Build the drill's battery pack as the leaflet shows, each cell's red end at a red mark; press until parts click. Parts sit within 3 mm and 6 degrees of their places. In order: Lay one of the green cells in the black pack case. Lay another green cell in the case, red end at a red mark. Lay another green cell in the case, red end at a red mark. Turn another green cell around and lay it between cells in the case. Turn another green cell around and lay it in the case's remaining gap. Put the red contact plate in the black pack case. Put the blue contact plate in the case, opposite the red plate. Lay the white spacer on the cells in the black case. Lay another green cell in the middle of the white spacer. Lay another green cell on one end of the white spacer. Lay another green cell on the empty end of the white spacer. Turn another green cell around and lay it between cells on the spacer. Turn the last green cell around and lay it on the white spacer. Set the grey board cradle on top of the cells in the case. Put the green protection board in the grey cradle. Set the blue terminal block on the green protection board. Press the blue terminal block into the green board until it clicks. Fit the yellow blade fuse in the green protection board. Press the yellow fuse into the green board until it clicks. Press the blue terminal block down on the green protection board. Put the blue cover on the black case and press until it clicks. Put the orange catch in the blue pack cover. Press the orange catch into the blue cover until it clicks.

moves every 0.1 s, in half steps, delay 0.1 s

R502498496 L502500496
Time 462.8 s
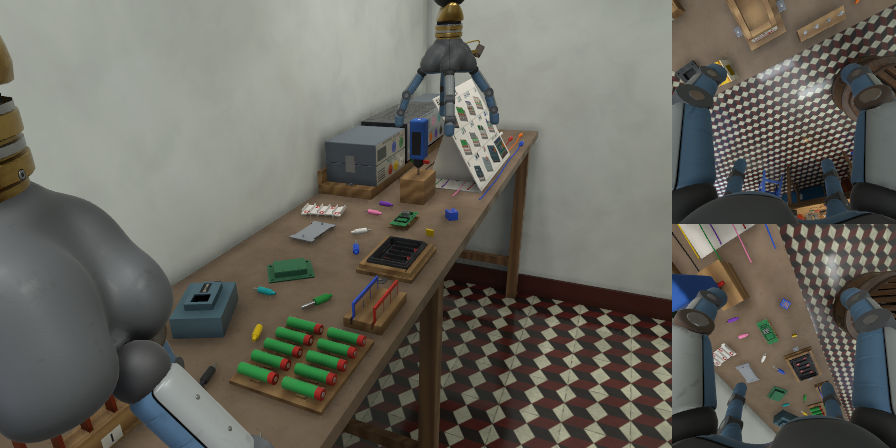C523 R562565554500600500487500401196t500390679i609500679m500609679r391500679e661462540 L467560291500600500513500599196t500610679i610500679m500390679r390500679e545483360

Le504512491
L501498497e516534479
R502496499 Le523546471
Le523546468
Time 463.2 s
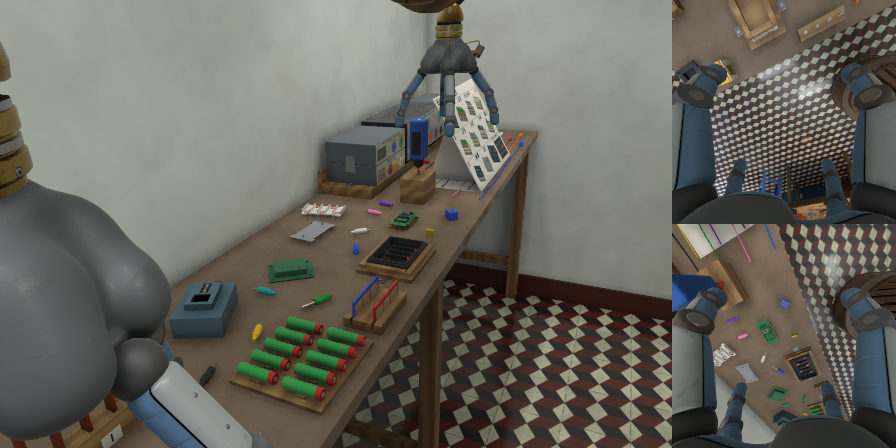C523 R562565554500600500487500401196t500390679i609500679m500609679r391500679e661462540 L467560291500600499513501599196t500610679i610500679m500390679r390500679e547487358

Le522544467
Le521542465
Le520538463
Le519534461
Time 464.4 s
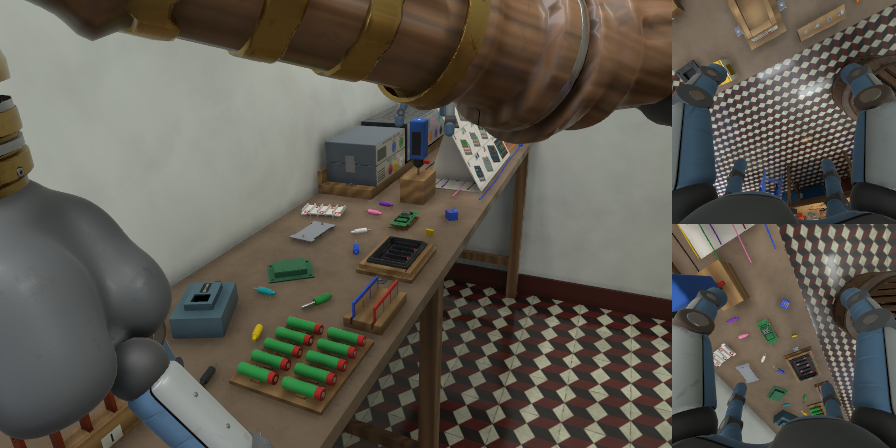C523 R562565554500600500487500401196t500390679i609500679m500609679r391500679e661462540 L467560291501600499513501599196t500610679i610500679m500390679r390500679e560510333

L503500498e509512463
Le509510463
Le508508461
Le506508462
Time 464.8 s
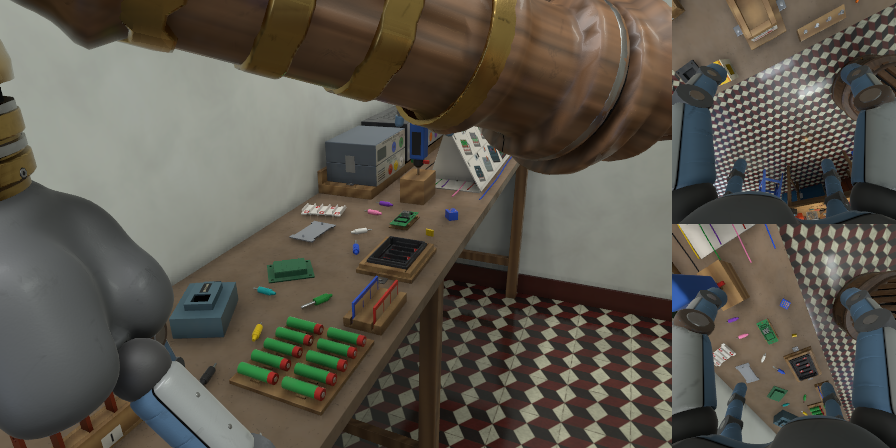C523 R562565554500600500487500401196t500390679i609500679m500609679r391500679e661462540 L467560291500600499513501599196t500610679i610500679m500390679r390500679e563513325

Le505506465
Le505504465
hold
hold
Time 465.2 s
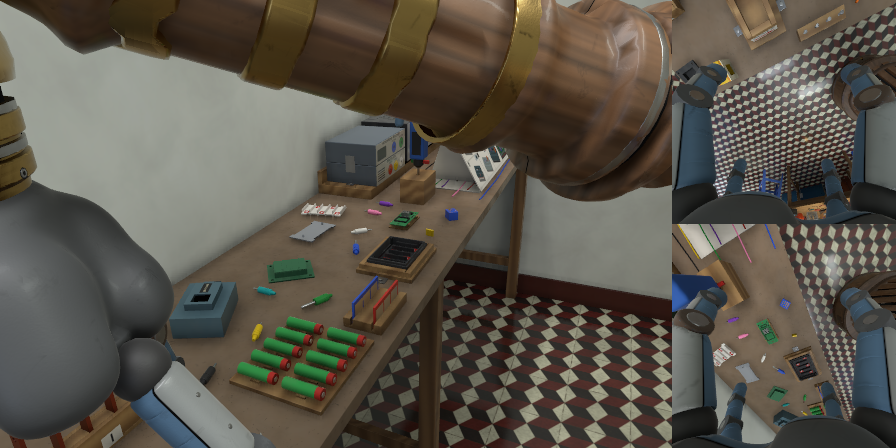C523 R562565554500600500487500401196t500390679i609500679m500609679r391500679e661462540 L467560291500600499513501599196t500610679i610500679m500390679r390500679e565515317

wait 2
L501498497
L499496498498502501500
L497494499499504503500e498498492
L496492500499504503500e497498490
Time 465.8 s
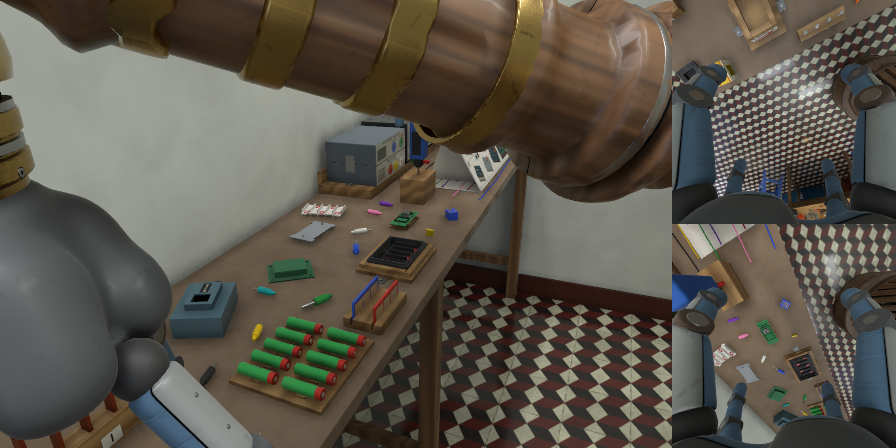C523 R562565554500600500487500401196t500390679i609500679m500609679r391500679e661462540 L467560291500600500513500599196t500610679i610500679m500390679r390500679e565515316

L494490501497504502500e494498494
L490488503495506503500e494496494
L489484501496508505500e496496493
L489482504496508505500e496496493
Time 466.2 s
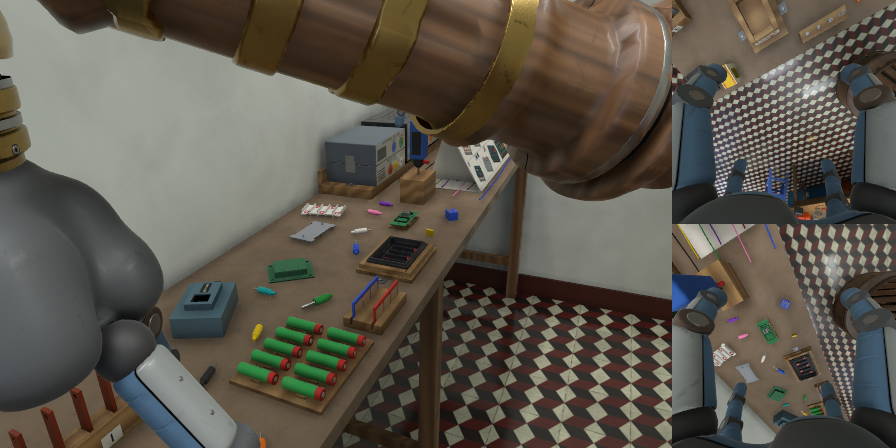C523 R562565554500600500487500401196t500390679i609500679m500609679r391500679e661462540 L465558292498600497517504598196t500610679i610500679m500390679r390500679e565515315

L487482505494510506500e495496491
L484478504494510506500e494496490
L484476504495510507500e494496490
L482474505493510508500e495496487
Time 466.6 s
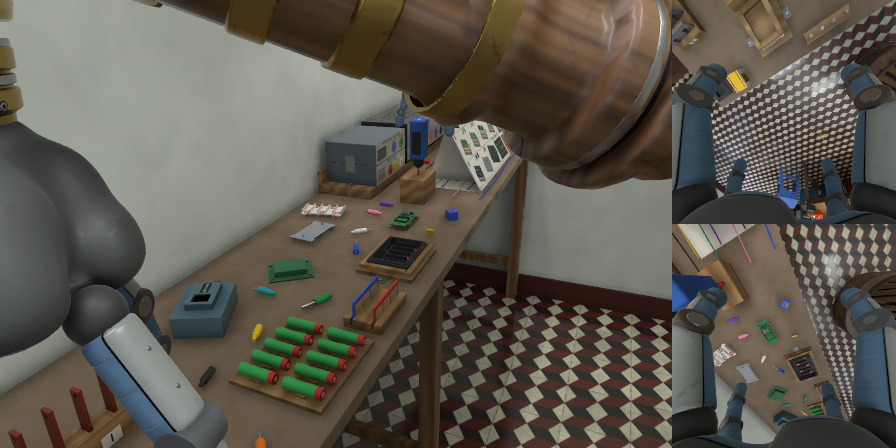C523 R562565554500600500487500401196t500390679i609500679m500609679r391500679e661462540 L461554294494600493524509597196t500610679i610500679m500390679r390500679e564514312

L482472505493510508500e495494482
L480468505492510509500e494494481
L478466506493510511500e494494481
L481466506494512510500e494492478
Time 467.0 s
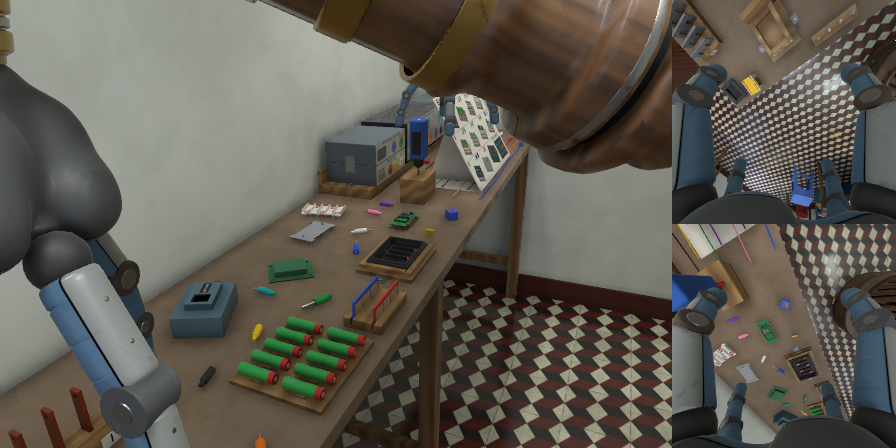C523 R562565554500600500487500401196t500390679i609500679m500609679r391500679e661462540 L456547295487598487531516594196t500610679i610500679m500390679r390500679e564514309

L483466507494512510500e495492475
L484466509493512511500e496494472
L485468511493512511500e496494472
L486470512494512510500e496492472
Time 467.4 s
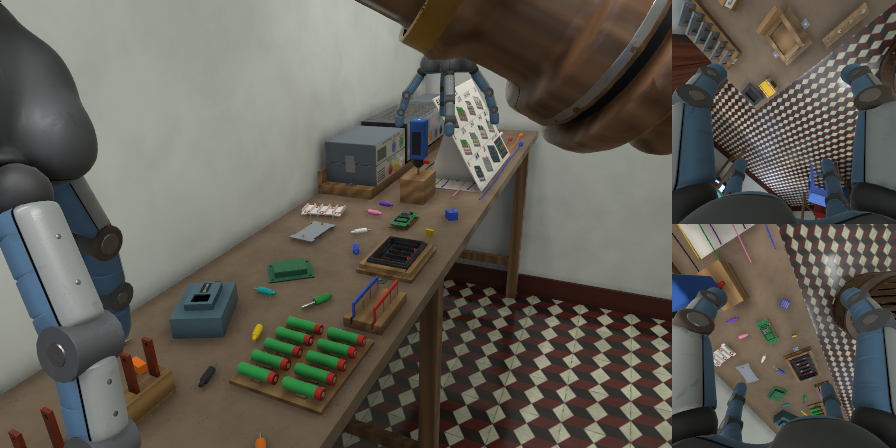C523 R562565554500600500487500401196t500390679i609500679m500609679r391500679e661462540 L451540297478596483538524589196t500610679i610500679m500390679r390500679e563513303

L490474515493514508500e497492470
L496476516493516508500e500494468
L499482519493516508500e502494467
L502488520492516507500e504494466
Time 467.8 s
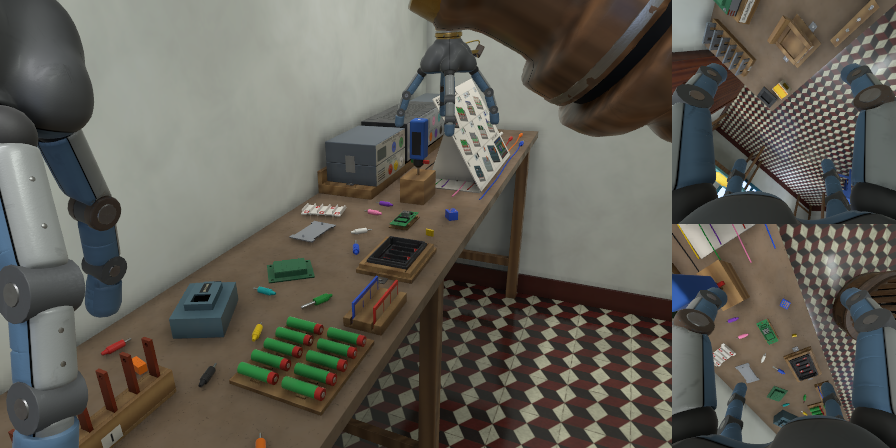C523 R562565554500600500487500401196t500390679i609500679m500609679r391500679e661462540 L448534301469593480545532583196t500610679i610500679m500390679r390500679e564512297

L507494521491516505500e504494466
L511496524493516504500e505494465
L513502523495516503500e507494464
L520508523495516503500e509494463
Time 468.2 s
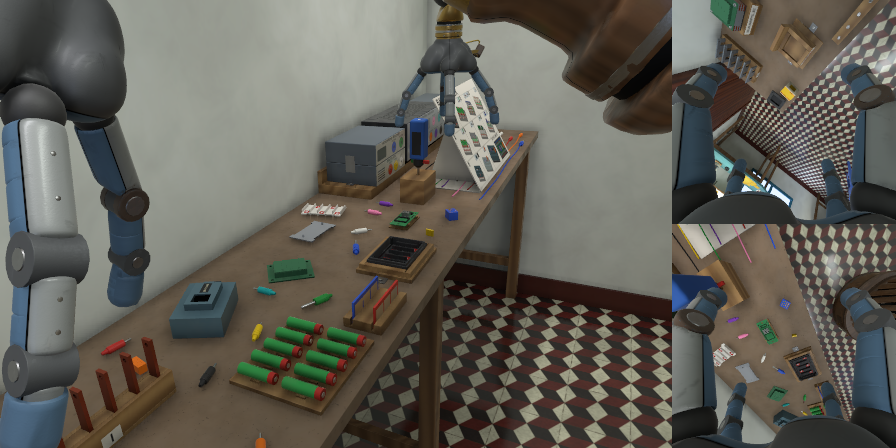C523 R562565554500600500487500401196t500390679i609500679m500609679r391500679e661462540 L449532306462590478553540575196t500610679i610500679m500390679r390500679e565511289

L526516522496516500500e513494463
L531520522497516499500e513494463
L534524520497516499500e515494462
L540530518498516497500e517494461
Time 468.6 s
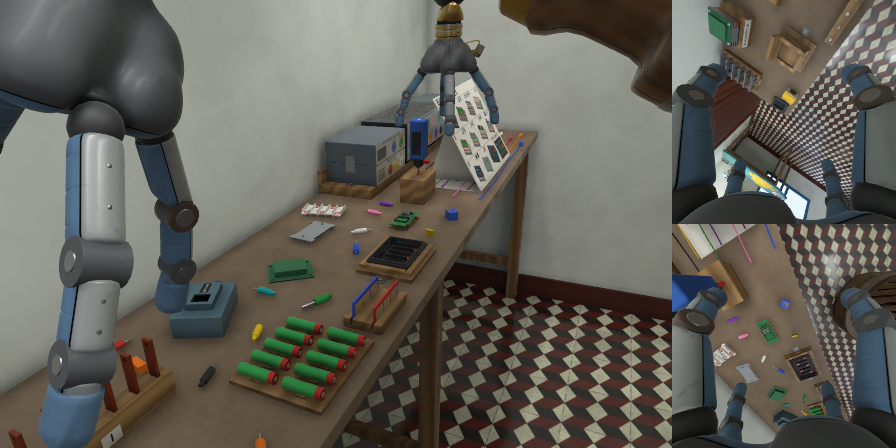C523 R562565554500600500487500401196t500390679i609500679m500609679r391500679e661462540 L453535311459589479560544567196t500610679i610500679m500390679r390500679e569511281

L546534520499516494500e517492461
L551540517499516494500e518494462
L557544516498514492500e521494465
L562546515500514491500e521494465
